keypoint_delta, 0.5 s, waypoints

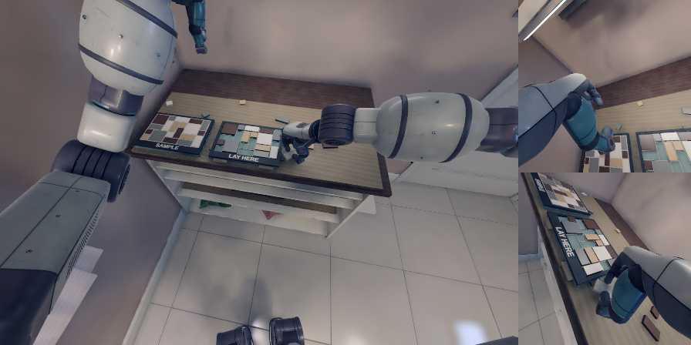R 117 566 453, 0 100 -1, -47 1 88, 10, tips 25 36 133, 26 77 136, 9 54 83. L -161 278 620, 0 100 0, 16 0 -99, 33, tips 23 -22 138, 24 -95 140, 9 -54 93. Base. Camera 615, 0 83 55, 100 0 0

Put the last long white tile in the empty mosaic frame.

R399489553503500515499500487t501507497i502493497m500501495 L499501501502499495500499504t500500500i500500500m500500500 B500500500
